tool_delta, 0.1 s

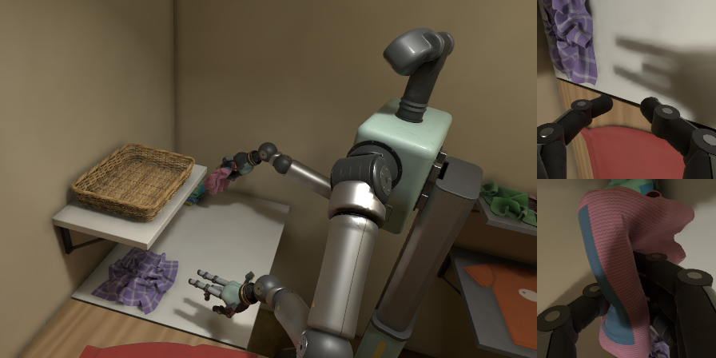R -79 801 1291, -69 65 32, 61 76 -22, 7, tips 0 -14 145, 23 7 147, 0 11 147, -23 7 147. L -52 936 732, -65 70 30, 64 71 -30, 24, tips 0 22 145, 23 -99 132, 0 -20 146, -23 -102 129. Base. Camera 1833, 7 53 84, 99 -13 0

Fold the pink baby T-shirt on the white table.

R500500502500500500493t500502500i500499499m500497499r500500499 L500499502500500500501t500500500i500496496m500500500r500500500 B455497499
